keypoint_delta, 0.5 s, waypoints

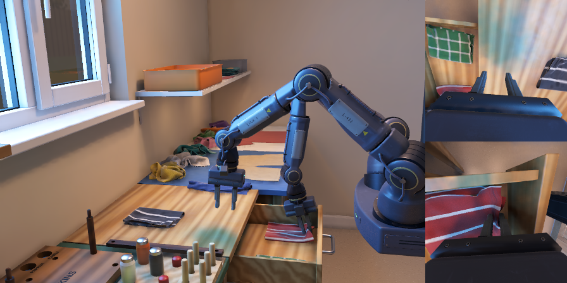R 324 687 1437, 25 97 -6, 93 -26 -24, 14. L 22 510 1274, -7 100 2, -97 -8 24, 42. Base. Camera 1353, -1 23 97, 100 4 0

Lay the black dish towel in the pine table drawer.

R505477498497499501489503503 L500500500 B500500500
